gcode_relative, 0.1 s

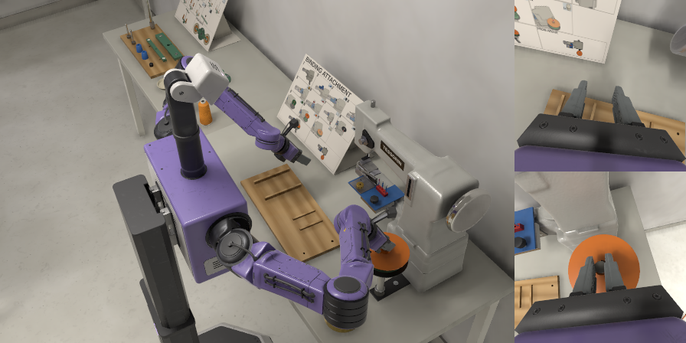R 511 -234 253, 61 2 -79, 2 -100 0, 19. L 513 292 156, 64 6 -76, 10 -99 1, 45. Base. Camera -205 -1096 1627, 26 67 -70, 91 -42 -6

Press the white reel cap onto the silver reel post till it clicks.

T1 G91 G1 X-1.2 Y-0.3 Z0.0 A0.0 B0.0 C0.0 S0.3
